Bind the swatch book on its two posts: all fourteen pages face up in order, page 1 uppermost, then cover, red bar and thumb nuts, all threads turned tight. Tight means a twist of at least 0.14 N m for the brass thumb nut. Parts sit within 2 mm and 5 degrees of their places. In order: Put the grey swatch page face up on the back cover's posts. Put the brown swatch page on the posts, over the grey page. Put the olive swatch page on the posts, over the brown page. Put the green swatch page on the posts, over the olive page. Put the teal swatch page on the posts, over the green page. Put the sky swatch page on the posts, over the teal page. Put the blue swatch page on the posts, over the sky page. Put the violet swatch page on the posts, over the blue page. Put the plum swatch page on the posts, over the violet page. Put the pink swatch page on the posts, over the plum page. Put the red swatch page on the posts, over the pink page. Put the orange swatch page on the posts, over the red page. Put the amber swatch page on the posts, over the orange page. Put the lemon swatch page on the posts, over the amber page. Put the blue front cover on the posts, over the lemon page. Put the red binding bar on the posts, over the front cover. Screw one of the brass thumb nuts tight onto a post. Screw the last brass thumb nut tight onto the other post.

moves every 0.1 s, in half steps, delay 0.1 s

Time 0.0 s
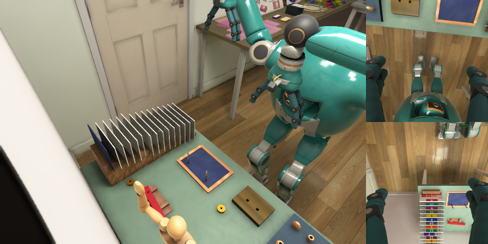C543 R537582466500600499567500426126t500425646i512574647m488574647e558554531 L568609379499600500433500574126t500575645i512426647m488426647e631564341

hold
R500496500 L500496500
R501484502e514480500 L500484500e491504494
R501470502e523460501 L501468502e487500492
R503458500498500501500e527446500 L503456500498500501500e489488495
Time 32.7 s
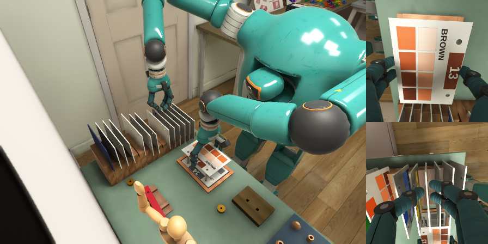C543 R477641423500600500579500561008t500487645i512512647m488512647e478550490 L520658376499600500422500437101t500561646i512443646m488443646e560570320

R502518499 L500512500
R500514500 L500512500
L500510500
L500506500
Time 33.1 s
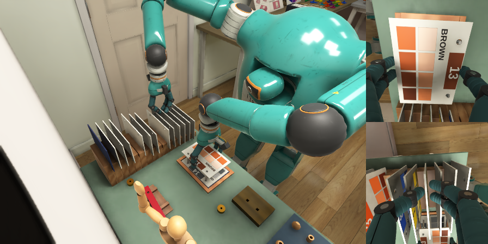C543 R478644423500600500579500561007t500488645i512512647m488512647e477551489 L521661376499600500422500437101t500561646i512443646m488443646e560571321

hold
Rt500499501
hold
Rt500498501
Rt500503501i500495500m500495500 L500502500
Rt500505500
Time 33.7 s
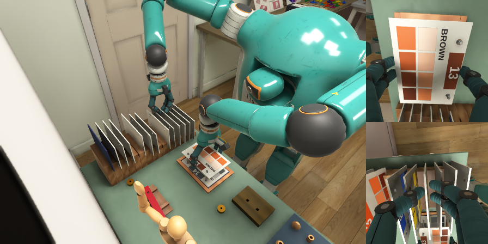C543 R477644423500600500579500561006t500488646i512511647m488511647e477551489 L521661376499600500422500437101t500561646i512443646m488443646e560572321

Rt500505500i500495500m500495500 L498506501
Rt500502499i500499499m500499499 L498518501
Rt500510495i500492496m500492496 L500530500
Rt500520489i500485492m500485492 L500538500
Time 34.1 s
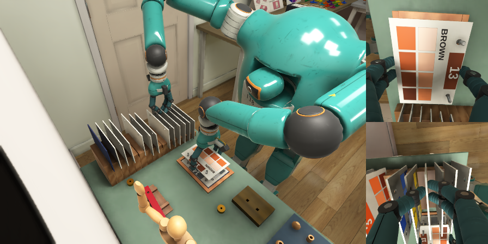C543 R477644423500600500579500561000t500491646i512508646m488508646e477551489 L520665376500600500422500437101t500561646i512443646m488443646e559574321

Rt500526484i500479489m500479489 L499538498
Ri500480490m500480490 L500530500
Rt500524485 L500518500
L500510500
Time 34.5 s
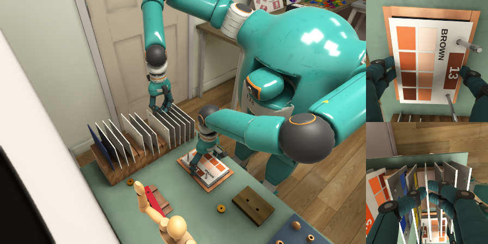C543 R477644423500600500579500561000t500493645i512507646m488507646e477551489 L520672376500600500422500437101t500561646i512443646m488443646e559579322

hold
hold
R497494500 Lt500497501i500502501m500502501
R497484500 Lt500499500i500499500m500499500
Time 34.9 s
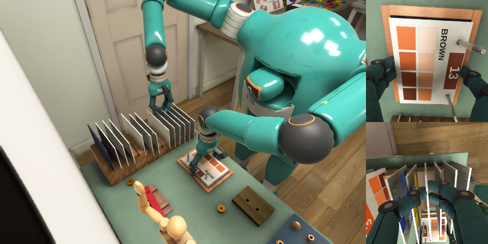C543 R477644423500600500579500561000t500493645i512507646m488507646e477551489 L520672376499600500422499437101t500562646i512443646m488443646e559579322

R498464501 Lt500501500i500498500m500498500
R500444503e514476520 Lt500503500i500498500m500498500
R497422502 Lt500505500i500497500m500496500
R495408503 Lt500507500i500492500m500491500
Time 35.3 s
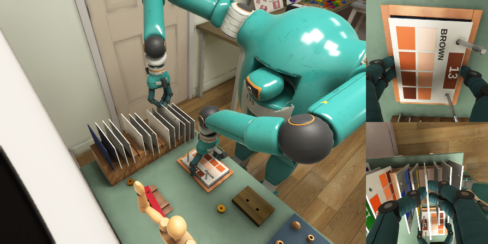C543 R477634424500600500579500561000t500493644i512507646m488507646e479548492 L520672376499600500422499437106t500564645i512441646m488441646e559579322

R495402506 Lt500507500i500491500m500491500
R493402505502500499500 L500498500t500507499i500493500m500494500
R493420493505502494500 L500488500500500500500t500505499i500497500
R494446477508504487500 L500476500500500503500
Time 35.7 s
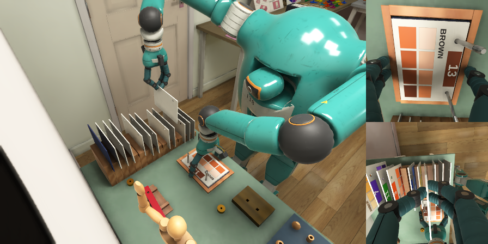C543 R476613425501600500579499561000t500493644i512507646m488507646e483544498 L520672376499600500422499437123t500572645i512432646m488432646e559579322

R494478457513504481500e479480432 L497460502494502509500t500498500
R495502445519506474500e470486406 L496446505489504515500t500496501
R493516439521508471500e468500393 L493436507485506520500
R493522439520508469500e472510392 L491434509481506526500
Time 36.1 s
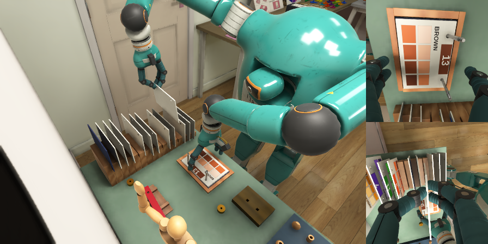C543 R475609415518598511580479557000t500493644i512507646m488507646e479540484 L520662377491599494421489439122t500571645i512432646m488432646e558572322

R493520439518508470500e478520393 L493434510481506528500e490438524
R493522439519508472500 L495436511481506528500
R495518437519508472500 L491432509479506529500
R498522438519508472500 L493438510479506529500
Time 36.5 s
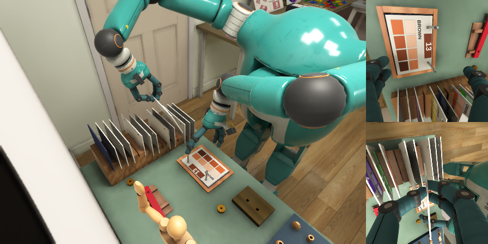C543 R474613402540589523575454547000t500493644i512507646m488507646e474544460 L517647379469593481424464446121t500570645i512432646m488432646e557559326

R505520438516508474500 L489438508479506529500
R518518438514506478500 L485440506479506529500
R538516439508504487500 L476454497481504528500e493466535
R553512443504502495500 L465466488481504528500
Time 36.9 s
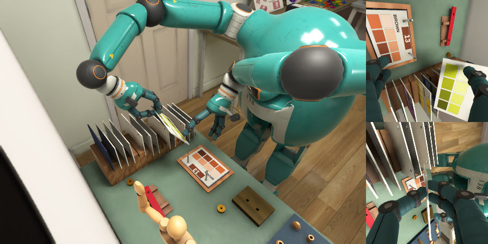C543 R477617388557576530566435537000t500493644i512507646m488507646e474555438 L514633380448580470433440457121t500570645i512432646m488432646e555550333

R548508456 L458474483481506528500
R531506475 L459484480481506526500
R514502488 L466490483487504519500
L479494491491502511500
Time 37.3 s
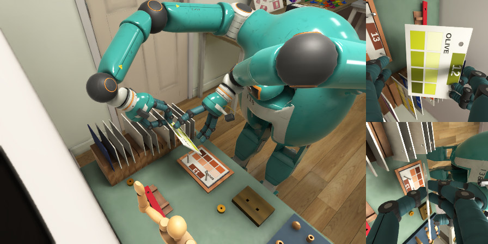C543 R486619380558575531566434536000t500493644i512507646m488507646e477558430 L505628376433564462445423468121t500570645i512432646m488432646e554547338

R500500500 L489498495
L499500498500500503500
Rt500523486 L502500499
hold
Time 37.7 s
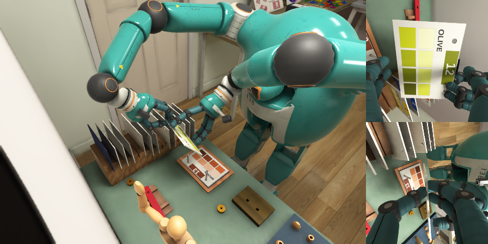C543 R486619380558575530566434536000t500493644i512507646m488507646e477558430 L503627375430560461448420471121t500570645i512432646m488432646e553547339

L497502500t500496500i500505500m500505500
L491510494t500495500
L486516490i500505500m500505500
L490512493t500497500i500505500m500505500
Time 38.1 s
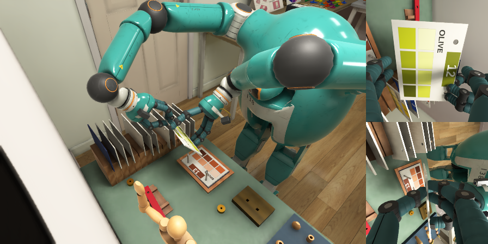C543 R486619380558575530566434536000t500493644i512507646m488507646e477558430 L501629374430560461448420471111t500565646i512437647m488437647e553549338

Lt500498500i500505500m500505500
Lt500498500i500505500m500505500
Lt500497500i500505500m500505500
Lt500497500i500505500m500505500
Lt500501500i500505500m500501500
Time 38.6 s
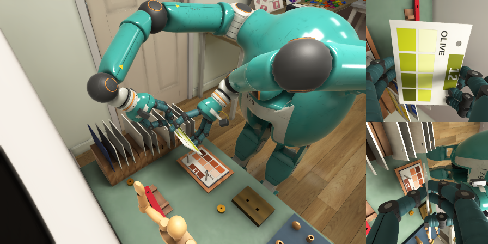C543 R486619380558575530566434536000t500493644i512507646m488507646e477558430 L501630374430560461448420471102t500562645i512443646m488443646e553549338

Lt500498501i500502501m500502501
Lt500494501i500503501m500504501
hold
Lt500493500i500505500m500505500
Rt500518491i500484493m500485493
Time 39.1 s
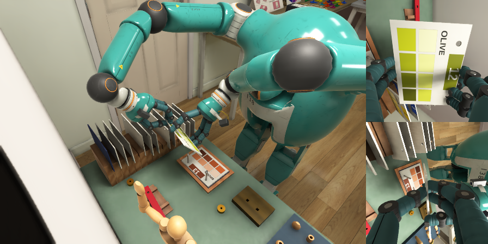C543 R486619380558575530566434536000t500493644i512507646m488507646e477558430 L501630374430560461448420471101t500562646i512443647m488443647e553549338

Rt500506497i500495498m500495498
Rt500499500i500501500m500501500
Rt500498500i500502500m500502500
R500498500t500498500i500503500m500503500
R494494499 L503502500
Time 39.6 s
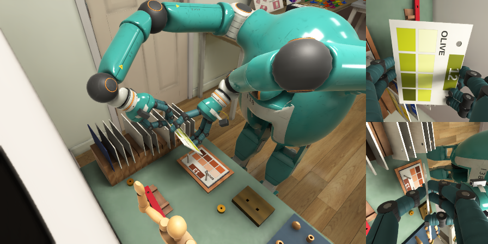C543 R486619380558575530566434536001t500491645i512508646m488509646e477558430 L501630374430560461448420471101t500561645i512443646m488443646e553549338

R486488500 L506506498502500499500e500496500
R472482505496498505500t500499500i500501500 L515514497505498494500
R459482515492496513500t500498500i500501500 L520518498510496486500
R453490526487496519500i500501500m500501500 L523520501514496478500
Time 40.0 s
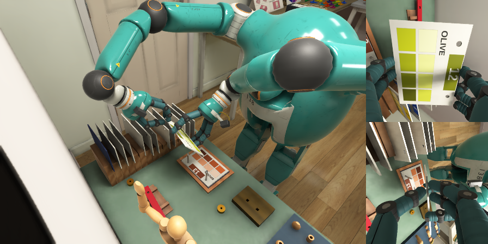C543 R481616381556578529568437538004t500489645i512510646m488511646e476556432 L503632373432563462446423468101t500561645i512443646m488443646e553550337

R452504536483494524500t500498500i500501500e490464559 L524522503519494472500
R453508541481492528500i500501500 L524524503521494471500
R454508542480492531500 L522522504521494471500
R452514544480492531500 L524526503521494468500
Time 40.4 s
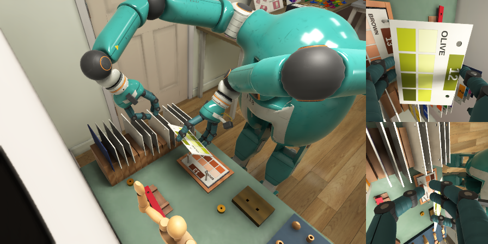C543 R472616387541588522575453547007t500487645i512511646m488512646e475550442 L508636374446578468434438458101t500561645i512443646m488443646e556550332

R452512544480492531500 L522524504521492468500e513508476
R452512544479492529500 L522524504521492468500
R454512542479492529500 L522522504522494469500
R458518537483492527500 L524524503522494469500
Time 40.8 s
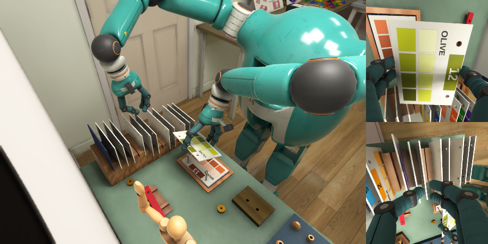C543 R461619397518598510580479557007t500487645i512512646m488512646e474545459 L513642375468593480425462446101t500561645i512443646m488443646e558553327

R465524530486494522500 L523524501521494471500
R478534521490496514500 L520528501519494472500
R490540510 L518532502516494474500
R497534502500500503500 L513536501510496483500
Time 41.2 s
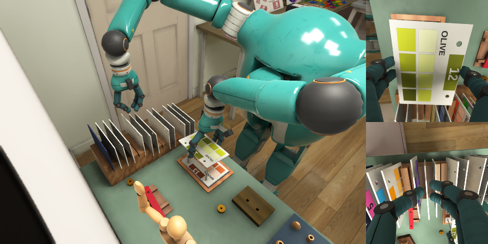C543 R453625403501600500579499561007t500487645i512512646m488512646e474546471 L519648375491599494422489438101t500561645i512443646m488443646e560560321

R500524500 L506540501506498491500
R501510502 L503532500
L502522499
R500500500 L500510500
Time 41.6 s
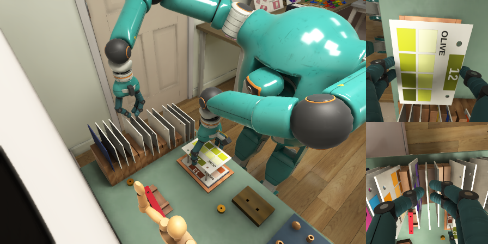C543 R453630404500600500579500562007t500487645i512512646m488512646e473548471 L521656376500600499423499436101t500562645i512443646m488443646e560567321

hold
hold
hold
R500508500 L499502498501500502500
R500516500 L499506498
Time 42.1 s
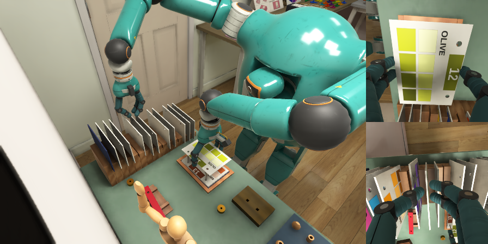C543 R453630404500600499579500561007t500487645i512512646m488512646e473548471 L521657376499600499423499436101t500562645i512443646m488443646e560567321

R500522500 L500510500503502500500
R500520500 L500512500
R500518500 L500514500
R500514500 L500512500
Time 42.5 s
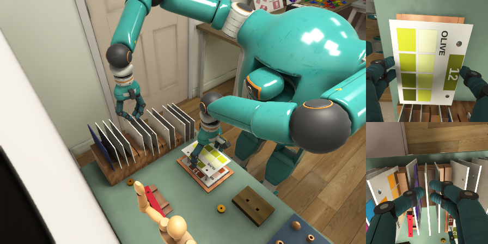C543 R453635404500600500579500561007t500487645i512512646m488512646e473550470 L521659375499600501422500437101t500562645i512443646m488443646e560569320

Re500496497 L500510500
Rt500499501 L500506500e497496502
Rt500498501 L500504500
hold
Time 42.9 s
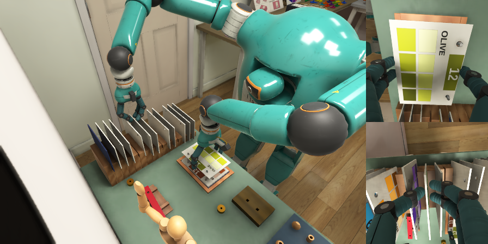C543 R453636404500600500579500561006t500488645i512512646m488512646e473549470 L521661375499600501422499437101t500562645i512443646m488443646e559569321

hold
hold
Rt500497501
hold
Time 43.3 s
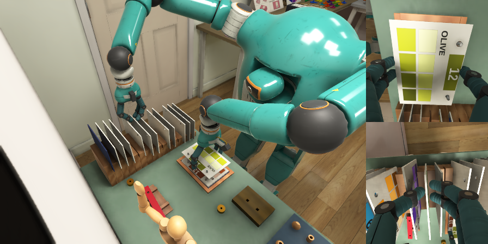C543 R453636404500600500579500561006t500488645i512512646m488512646e473549470 L521661376499600501422500437101t500562645i512443646m488443646e559570321

Rt500501501i500497500m500497500
Rt500504500i500495500m500496500 L500510500
Rm500496500 L499524498
Rt500505500i500495500m500495500 L499536498
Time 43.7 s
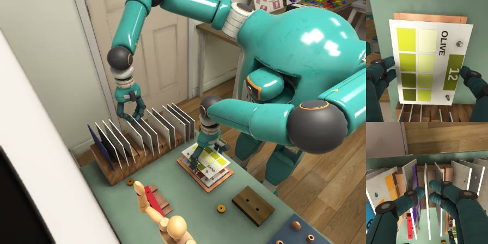C543 R453636404500600499579500561002t500490645i512509647m488509646e473549470 L521663376499600501422500437101t500562645i512443646m488443646e559571321

Rt500499500i500499500m500498500 L500542500
Rt500509496i500493497m500494497 L501538502
Rt500519490i500486493m500487493 L498526501
Rt500527483i500480489m500481489 L500512500
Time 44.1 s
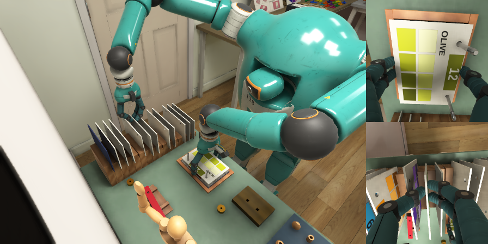C543 R453636404500600500579500561000t500490646i512507647m488508647e473549470 L521670375499600501422500437101t500562645i512443646m488443646e558576322

Rt500525485
Ri500480490m500481490
hold
hold
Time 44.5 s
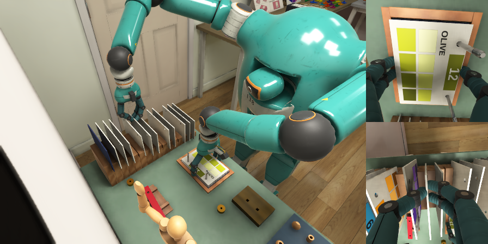C543 R453636404500600500579500561000t500493645i512507646m488507646e473549470 L521672376499600500422499437101t500562645i512443646m488443646e558577322

R500492500 L500500500500498500500t500495502i500504501m500504501
R500482500 Lt500498500i500501500m500501500
R500462497 Lt500501500i500499500m500499500
R504442495 L500498500t500502500i500498500m500498500
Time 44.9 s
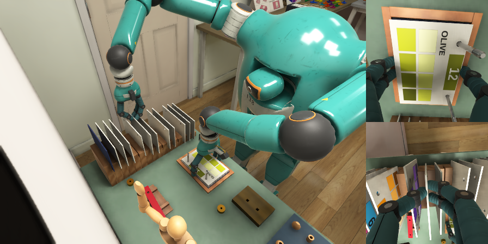C543 R453634404500600499579500561000t500493645i512507646m488507646e473549470 L521672376499600500423499436102t500562645i512443646m488443646e558577322

R506422491 L500486500t500503500i500497500m500497500
R511408487 L498472501498502504500t500504500i500496500m500496500
R514406485500502497500 L498456504493504510500t500507500i500490500m500490500
R517418483504502495500e512466482 L496444505489504515500t500505500
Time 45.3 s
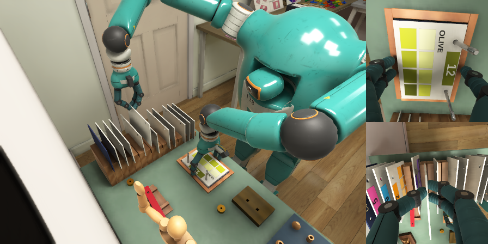C543 R455616401500600499579500561000t500493645i512507646m488507646e476542472 L520668376497600499422497437110t500566645i512439646m488439646e558572322

R527448476508502487500 L493438507485504523500t500502500i500494500m500494500
R537482469515504480500 L493436510481504526500
R544510466519508474500 L491436511480506527500
R549522462519508472500 L490434510479506529500e490442531
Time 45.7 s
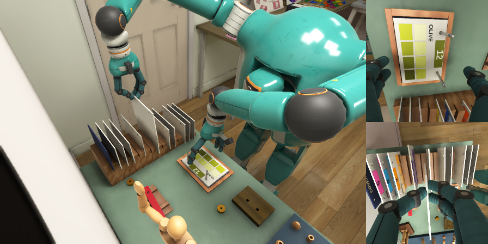C543 R462607396512599507580486559000t500493645i512507646m488507646e476539461 L519654377479597487423476441121t500569645i512432646m488432646e557561325

R551528464520508469500 L493434510479506529500e492442533
R551528464520508469500 L493436510481506528500e493450535
R551528464520508469500 L489440508481506528500
R551528464520508469500 L483444504480506527500
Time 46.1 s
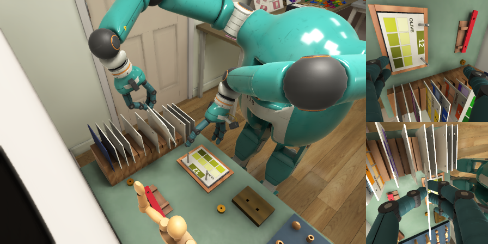C543 R472612389532593518578463551000t500493645i512507646m488507646e475544448 L517641379460589476427454449121t500569645i512432646m488432646e556552331

R549528465520508469500 L475456496478506528500
R546526468517508473500 L465466488479506529500
R534520476513506481500 L458476483481506528500e493488525
R521512485508504487500 L457484481483504524500e492494520
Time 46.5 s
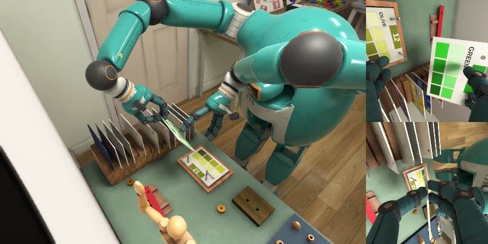C543 R483617382553580528569440540000t500493645i512507646m488507646e476554434 L511630378441573466438432461121t500569645i512432646m488432646e554546337

R511504495 L467488484488504518500e495500513
R503502500 L480494490491502511500
L489496495
L497500500
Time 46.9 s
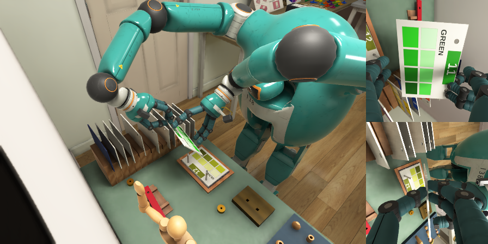C543 R486619380558575530566434536000t500493645i512507646m488507646e477557430 L503627375430560461448420471121t500569645i512432646m488432646e553545341

hold
hold
L493508493500502497500t500495500i500505500m500505500
L485514489t500494500i500506500
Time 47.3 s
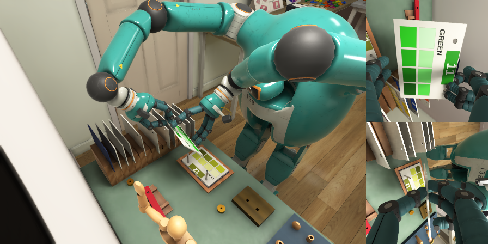C543 R486619380558575530566434536000t500493645i512507646m488507646e477557430 L503627375430560461447420471120t500569645i512432646m488432646e553545341

L489512491m500505500
L495504496t500497500i500505500m500505500
L499500498500502500500i500505500m500505500
Lt500498500i500505500m500505500
